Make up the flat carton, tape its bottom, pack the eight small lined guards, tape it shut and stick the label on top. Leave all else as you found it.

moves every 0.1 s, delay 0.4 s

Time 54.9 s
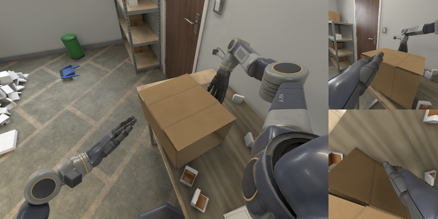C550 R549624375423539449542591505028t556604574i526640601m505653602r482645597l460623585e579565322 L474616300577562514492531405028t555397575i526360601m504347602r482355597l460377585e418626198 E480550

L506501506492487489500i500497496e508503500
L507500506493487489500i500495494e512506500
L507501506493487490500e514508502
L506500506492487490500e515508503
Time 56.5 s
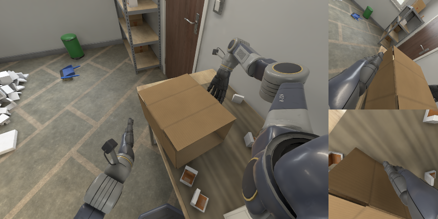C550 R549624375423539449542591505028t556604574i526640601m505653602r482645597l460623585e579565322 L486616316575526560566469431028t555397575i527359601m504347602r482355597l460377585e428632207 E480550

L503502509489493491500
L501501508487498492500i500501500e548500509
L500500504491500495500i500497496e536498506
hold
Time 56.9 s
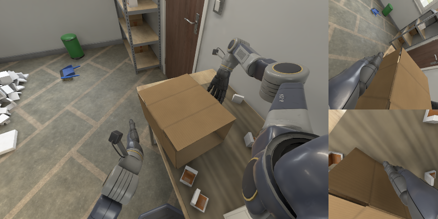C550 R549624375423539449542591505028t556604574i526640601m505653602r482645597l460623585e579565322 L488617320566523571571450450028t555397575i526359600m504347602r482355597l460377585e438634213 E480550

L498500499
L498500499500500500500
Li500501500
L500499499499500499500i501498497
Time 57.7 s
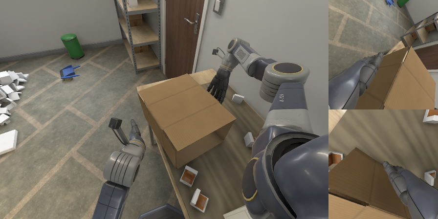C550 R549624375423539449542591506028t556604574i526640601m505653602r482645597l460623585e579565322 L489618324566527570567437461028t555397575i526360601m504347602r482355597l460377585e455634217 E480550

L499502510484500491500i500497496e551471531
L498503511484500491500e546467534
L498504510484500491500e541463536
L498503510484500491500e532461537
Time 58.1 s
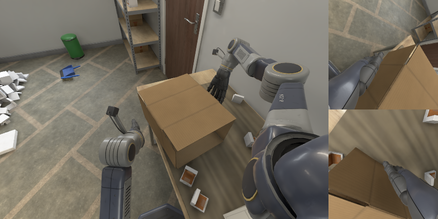C550 R549624375423539449542591505028t556604574i526640601m505653602r482645597l460623585e579565322 L489619327569532564559423475028t555397575i527360601m504347602r482355597l460377585e473630222 E480550

L498503511484500492500e518467537
L498504511484500492500e507473536
L496503510487499493500e509467532
L497502507490499494500e521449527
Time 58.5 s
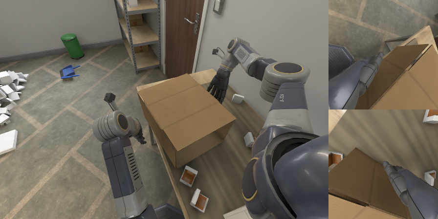C550 R548624375423539449542591506028t556604574i526640601m505653602r482645597l460623585e579564322 L489621332574537556547412495028t555397575i526360601m504347602r482355597l460377585e493616236 E480550

L500501502494500497500e518458516
hold
hold
L499499498500500500500
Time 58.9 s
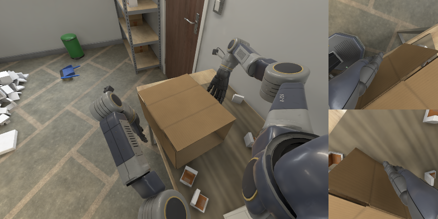C551 R548624375423539449542591505028t556604574i526640601m505653602r482645597l460623585e579564322 L488623336578539548537408513028t555397575i526360601m504347602r482355597l460377585e499602251 E480550

hold
hold
hold
L500499498
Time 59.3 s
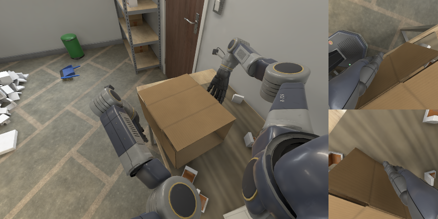C551 R548624375423539449542591506028t556604574i526640601m505653602r482645597l460623585e579564322 L488623337580539546535408518028t555397575i526360601m504347602r482355597l460377585e503591255 E480550

hold
L500499498
hold
hold
L495501491506500503500e499514488
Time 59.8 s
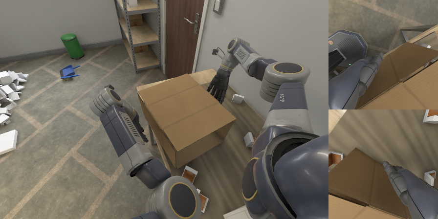C551 R549624375423539449542591505028t556604574i526640601m505653602r482645597l460623585e579564322 L488623337580539546535408518028t555397575i526360601m504347602r482355597l460377585e504591255 E480550

L490502484512500506500e498529473
L489503481514500508500e497530468
L489502481514500508500e498525467
L489503481514500507500e496522466
L489503482513500507500e494522464
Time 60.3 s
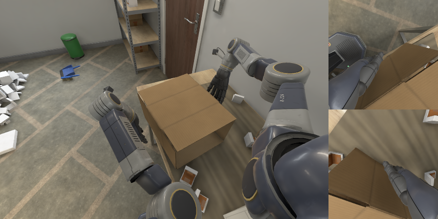C551 R549624375423539449542591505028t556604574i526640601m505653602r482645597l460623585e579564322 L488623335579539547536408515028t555397575i526359601m504347602r482355597l460377585e504593253 E480550

L489503482513500508500i500501500
L489503482514500508500i500497496
L489503482514500507500e491513459
L489503483513500507500e492509462
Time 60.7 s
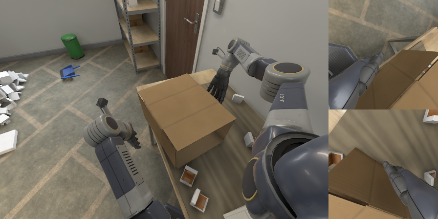C550 R549624375423539449542591506028t556604574i526640601m505653602r482645597l460623585e579565322 L482625327574537556548413494028t555397575i526359601m504347602r482355597l460377585e503605238 E480550

L493501489e495506476
L497500495502499501500
hold
L500500499500500500500i500501500
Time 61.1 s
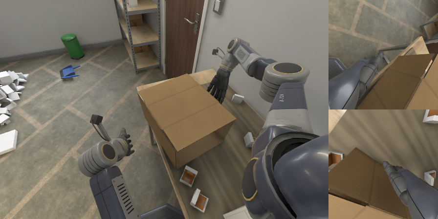C550 R549624375423539449542591505028t556604574i526640601m505653602r482645597l460623585e579565322 L478626320570533564558422476028t555397575i526360601m504347602r482355597l460377585e498614220 E480550

L500500499i501497496
hold
hold
hold
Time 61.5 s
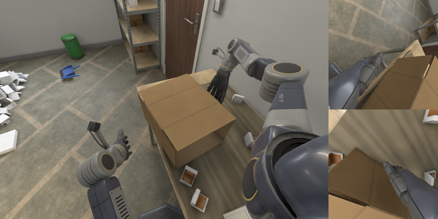C550 R549624375423539449542591505028t556604574i526640601m505653602r482645597l460623585e578565322 L476626319569532565560425474028t555397575i526359601m504347602r482355597l460377585e497615214 E480550

Le496504500
L499501499i500501500e491508498
Li500497496e487511497
L499501498e482514496
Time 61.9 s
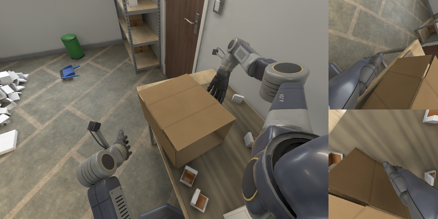C550 R549624375423539449542591506028t556604574i526640601m505653602r482645597l460623585e578565322 L476626319569532565560425473028t555397575i527359601m504347602r482355597l460377585e497615214 E480550

L499502499501500499500e477517495
L499502499e472519495
L499502499500500499500i500501500e467520496
L500502499500500499500i500497496e462519498
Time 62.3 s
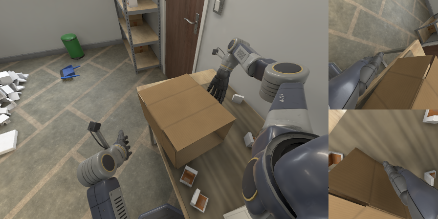C550 R549624375423539449542591506028t556604574i526640601m505653602r482645597l460623585e578565322 L476627319569532565560425474028t555397575i526360602m504347602r482355597l460377585e493618213 E480550

L500502499500500498500e458518499
L500502499500501498500e455517501
Li501497496e452515504
L500501499499501499500i500501500e449511507
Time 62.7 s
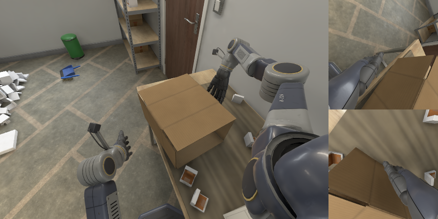C550 R549624375423539449542591505028t556604574i526640601m505653602r482645597l460623585e578565322 L476628319569531566559424473027t555397575i526361602m504347602r482355597l460377585e481626211 E480550

L500501499499501499500i501497496e448507510
L500501499499501499500e448504513
L500500499498501499500
Li500497496e452496518
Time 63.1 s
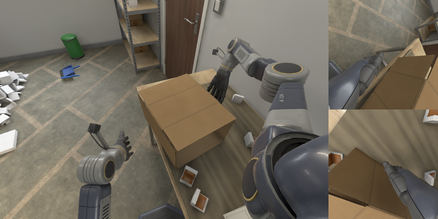C550 R549624375423539449542591505028t556604574i526640601m505653602r482645597l460623585e579565322 L477628319570530565558423473028t555397575i526359601m504347602r482355597l460377585e462633211 E480550

L500499499498501500500e458493518
L499499500498500500500i500501500e461490519
L499499500498500500500i500497496e464489520
L499499500e468488519
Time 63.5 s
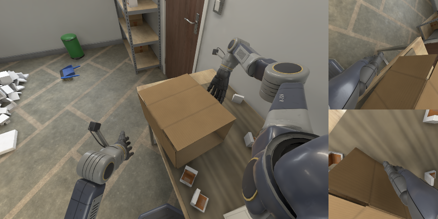C550 R549624375423539449542591505028t556604574i526640601m505653602r482645597l460623585e579565322 L477629319571530563556421475028t555397575i527359600m504347602r482355597l460377585e439635216 E480550

L499498500499500500500e473488518
L499498500499499500500e479489516
L499498500499499500500e484490513
L499498499499500500500i500501500e489492510
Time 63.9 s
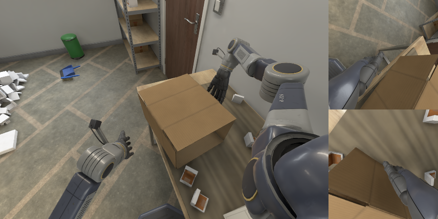C550 R549624375423539449542591505028t556604574i526640601m505653602r482645597l460623585e579565322 L477629320571532562556421477028t555397575i526360602m504347602r482355597l460377585e422631224 E480550

L499499499i501497496e493495506
hold
hold
L500499500499500500500i500497496
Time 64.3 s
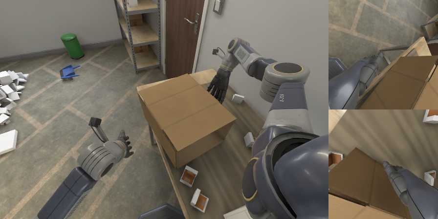C550 R549624375423539449542591505028t556604574i526640601m505653602r482645597l460623585e579565322 L477628320570534563557420479028t555397575i526359600m504347602r482355597l460377585e413626231 E480550

L503498507493500497500i500501500
L506497514487500493500i500497496
L509496517485500491500
L509496518485500491500
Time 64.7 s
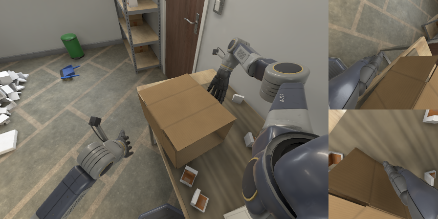C550 R549624375423539449542591505028t556604574i526640601m505653602r482645597l460623585e579565322 L477628321571534562557420480028t555397575i527359600m504347602r482355597l460377585e411625232 E480550

L509495518485500491500
R499498497 L509495517484500491500i500501500e501481534
L509495517484500491500i500497497e503481531
L509495517485500491500e506482528
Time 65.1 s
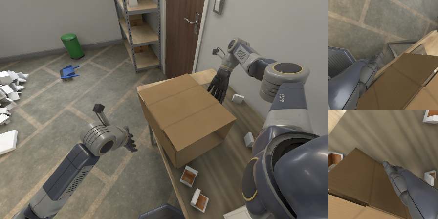C551 R549624375423539449542591505028t556604574i526640601m505653602r482645597l460623585e579565322 L480627327574538556548412496028t555397575i526359601m504347602r482355597l460377585e411621244 E480550

R499499498 L509496517485500491500
L508496516486500492500i500500499
L505497509491500495500i500500499
Li501500500
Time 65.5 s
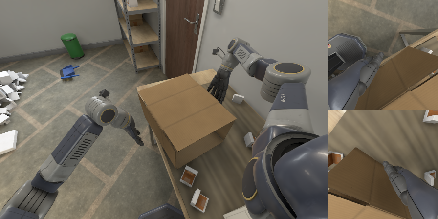C551 R549624375423539449542591506028t556604574i526640601m505653602r482645597l460623585e579564322 L484626335579540546536408518028t555397575i526359601m504347602r482355597l460377585e412614259 E480550

R499498497 Li501497496
hold
L499500499i500500499
Li500501500
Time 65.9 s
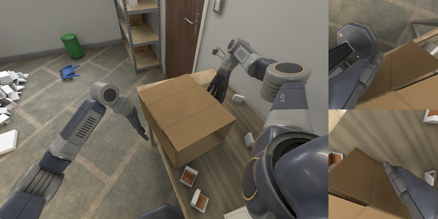C551 R549625375423539449542591505028t556604574i526640601m505653602r482645597l460623585e579564321 L488624340583539539527410534028t555397575i526360601m504347602r482355597l460377585e415608268 E480550

R492502494 L506501502i500497496
R480505485e512495494 L516505507i500495494
R476505482e513494493 L520506508
R482502486e508498495 L516502506
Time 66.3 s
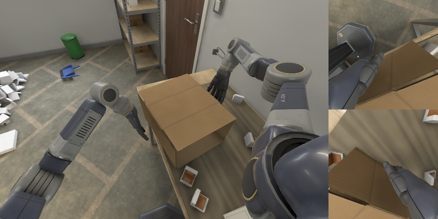C551 R549624375423539449542591506028t556604574i526640601m505653602r482645597l460623585e580564321 L488625340583539540527410534027t555397575i526361602m504347602r482355597l460377585e416608268 E480550

R487500491 L511500505
R488499493 L509499505i500501500
R490499493i501503496 L508499504i501497496
R492499494i501502497 L507499503t499499499
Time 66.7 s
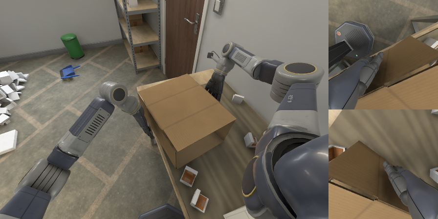C551 R541626370423539449542591506028t556604574i526640601m505653602r482645597l460623585e584563319 L494627343583539539527410533028t555397575i526359601m504347602r482355597l460377585e419607271 E480550

R492496495r500500501 L505496502i501497496
R493492496i501500499m500498503 L503492500i501498497
R495485496i501497503m499497504 L503484499r500501501
R496477496i501499500r500499500 L503476499i501500498r500501501l500501501
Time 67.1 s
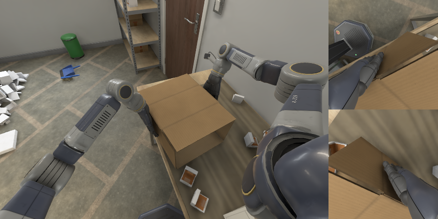C551 R538626368424540449543590506030t556604574i526644597m505655600r482645597l460623585e586562318 L498626346583540540527410534029t555396575i526358599m504347602r482355597l460377585e422605274 E480550

R496472496i500496502m499497503r500499501 L503472499i500503502e499487509
R495471496i501499499m499497503 L503471499i500500498r500502501e498486509
R495477496m499496504r500498503 L502477499t501500500i500503501m500502503l500500501
R496488497m499495506 L502488499i501500497r500502502
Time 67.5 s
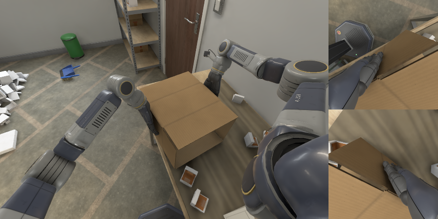C551 R537622367424541449544590506031t556604574i527644596m505655600r482646596l460623585e587560317 L498622346582541539528410534030t554396574i527356596m504346600r482354596l460377584e423603275 E480550

Rr500498502 Lm500503504r500501501
Ri500498502 Li501500498
Rm499494506 L501498500501500498500t500501501i500500499r500502502
Ri500498503m499494507r500496504 Li500501502r500504505
